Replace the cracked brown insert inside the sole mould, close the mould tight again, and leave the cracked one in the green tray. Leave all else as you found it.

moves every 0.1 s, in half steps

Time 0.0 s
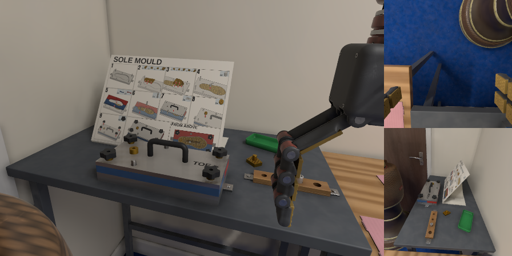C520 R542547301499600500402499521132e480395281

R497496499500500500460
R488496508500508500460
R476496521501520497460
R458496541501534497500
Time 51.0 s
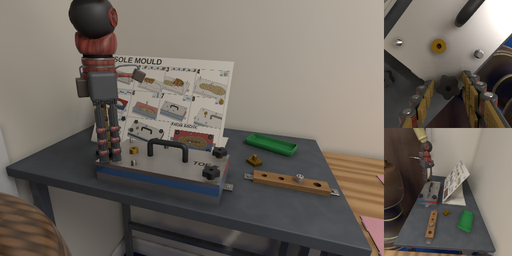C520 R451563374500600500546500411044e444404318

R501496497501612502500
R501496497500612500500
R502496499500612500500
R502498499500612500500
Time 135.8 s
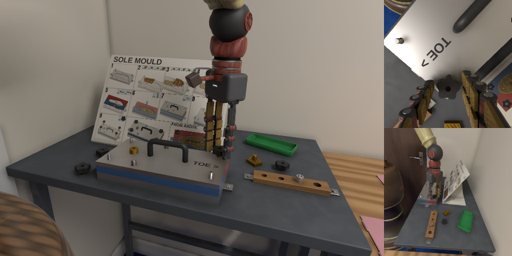C520 R517563381499600500450500587044e477414323

R499496498500610500500
R497496499500610500500
R497496499500612500500
R497496499502612499500
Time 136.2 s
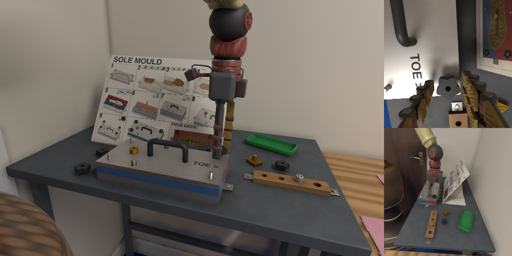C520 R517562381499600499540501592044e477414323

R498496497502612499500
R498496497500612500500
R499498498501612502479
R498498501501612502500
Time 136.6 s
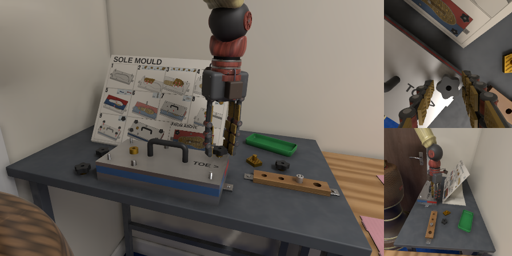C520 R517562381500600500595500531044e477414323

R499498498500604500500
R499496498500566500500
hold
hold
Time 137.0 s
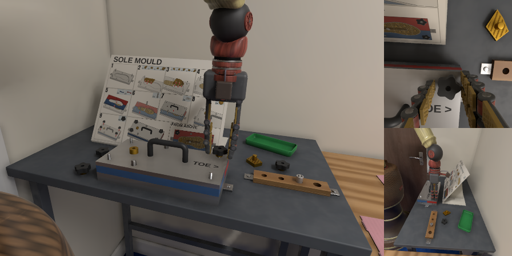C520 R517563381499600500598501481037e477414323

hold
hold
hold
R496496498499454498500
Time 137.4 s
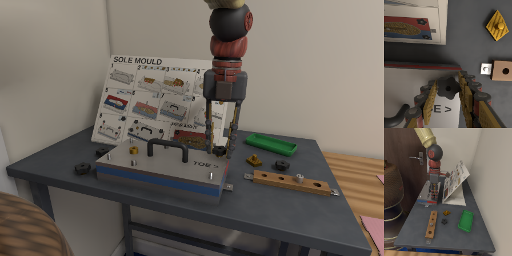C520 R517563381499600500598501482033e477414323

R496496498499408498500
R498496497500390500500
R498496497500388500500
R498496497502388499500
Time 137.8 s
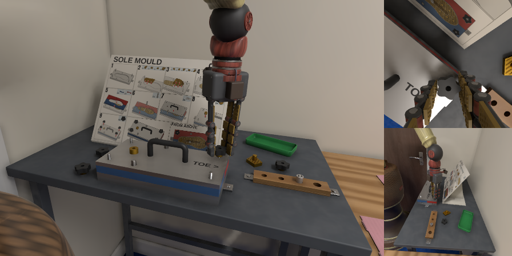C520 R517563381499600500584501554033e477414323

R499496498500388500500
R497494499499388498500
R497494499501388497500
R497494499500388500500
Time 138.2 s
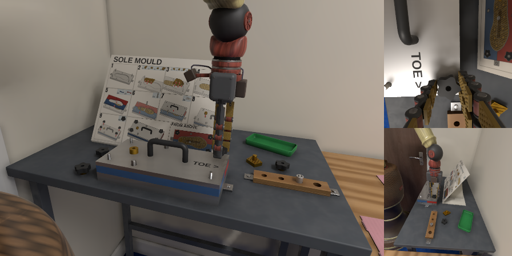C520 R517563381500600500527500596033e477414323

R497494499500388500500
R497494499500388500500
R497494499500388500500
R497494499502388499500
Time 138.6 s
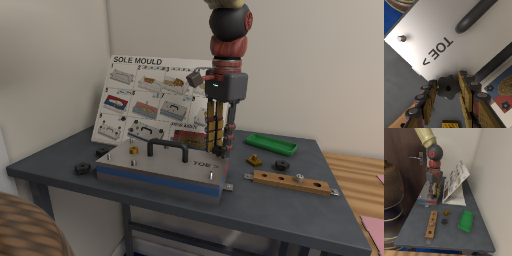C520 R517562381499600499446500584033e477414323

R497494499500388500500
R497494499499388498500
R497492499502388499500
R497492499500388500500
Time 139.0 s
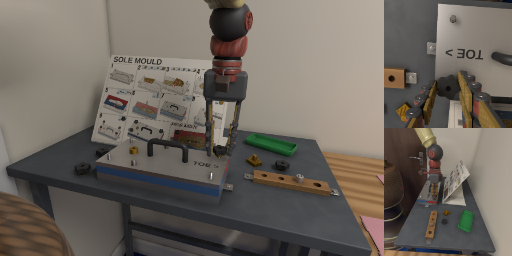C520 R517562381500600500400500506033e477414323

R497492499499388498500
R497492499501388497500
R496492498502388499500
R496492498502388499500
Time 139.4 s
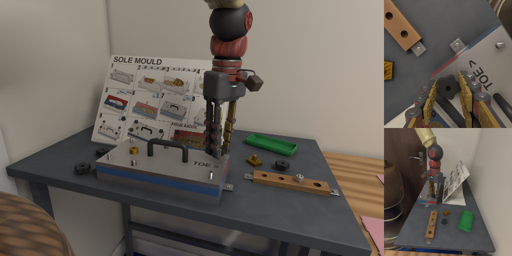C520 R517562381500600500429499430033e477414323

R496492498502388499500
R496492498502388499500
R496492498502388499500
R496492498502388499500
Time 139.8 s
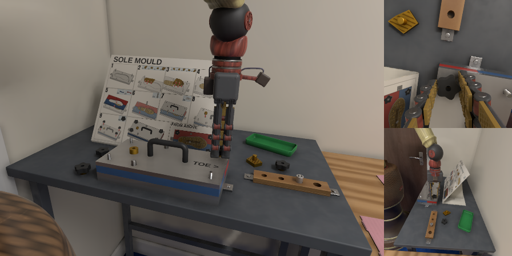C520 R517562381500600500494500400033e477414323

R496492498502396499500
R496492498502434499500
hold
hold
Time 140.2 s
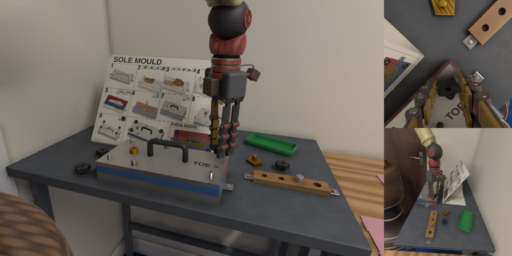C520 R517562381500600501552500415033e476413322

hold
R499496498500500500500
R499492498
R499480498
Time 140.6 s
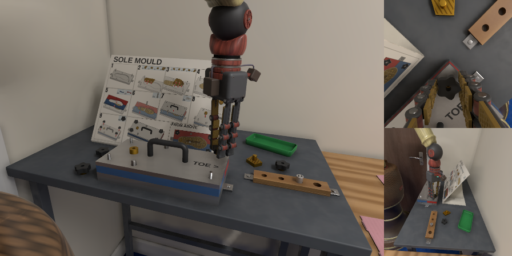C520 R517561381500600500552500414033e476413322

R502468499
R519466499500506500500
R543476502500512500500
R571494505500514500500
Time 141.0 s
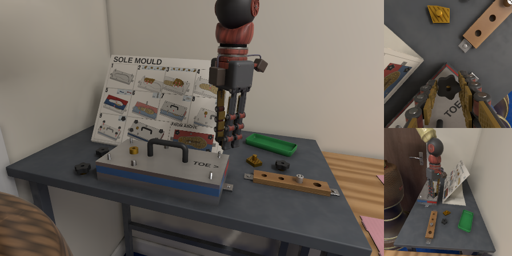C520 R520556381500600500549500413033e477412321

R594510506500516500500
R603518505500518500500
R604516507501518497500
R601516506501516497500
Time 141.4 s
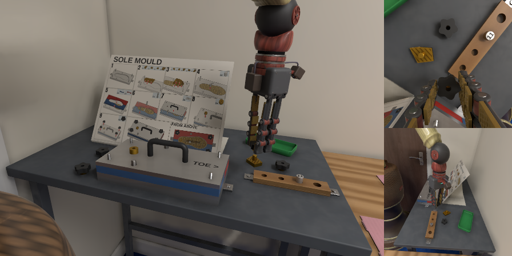C520 R543560383499600500537500407033e490420324

R600516504501516497500
R600518504501518497500
R601518506501518497500
R595524505501518497500
